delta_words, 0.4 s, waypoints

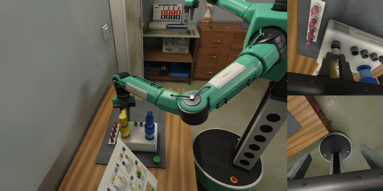R 280 288 1133, 0 100 0, 48 0 88, 110. L -106 630 610, 3 94 -34, 100 0 10, 17. Base. Camera 764, -1 62 79, 100 2 0

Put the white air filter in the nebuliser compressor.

R right 0 tipaway 0 L left 1 down 16 away 1 tipaway 0 close 3 B500500500
